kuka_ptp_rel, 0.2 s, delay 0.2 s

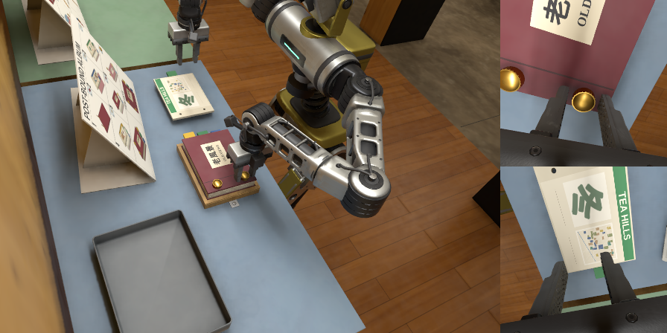R joints 116 68 -106 135 -78 89 -22, 307 -239 141, 0 0 -100, 100 -6 0, 40. L joints 90 56 -94 132 87 -87 166, 323 185 71, 0 0 -100, -100 -1 0, 35. Torso joints 384. Base. Camera 759 708 906, -42 -49 -76, -86 49 16

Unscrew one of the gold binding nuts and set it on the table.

R: PTP_REL {A1 -0.37, A2 0.05, A3 -0.28, A4 0.13, A5 -0.54, A6 -0.36, A7 0.05}
L: PTP_REL {A1 -0.49, A2 -0.01, A3 -0.14, A4 0.01, A5 -0.64, A6 0.25, A7 -23.49}
SET_torso({t1 3.0})
